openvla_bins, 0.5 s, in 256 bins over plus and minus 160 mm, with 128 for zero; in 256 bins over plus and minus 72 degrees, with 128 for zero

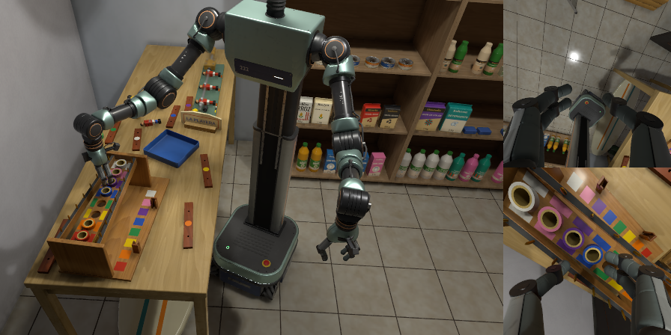R -546 36 1444, -5 73 68, 61 56 -56, 50, tips 0 -34 145, 12 33 146, -12 33 146. L 250 262 1171, -5 74 67, -98 10 -17, 45, tips 0 31 145, 12 -30 146, -12 -31 147. Base. Camera 1260, 5 -74 -67

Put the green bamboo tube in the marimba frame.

96 57 194 127 147 134 108 128 128 128 128 128 128 128 128 128 128 128 128 128 128 128 91 128 128 128 128 128 128 128 128 128 128 128 128
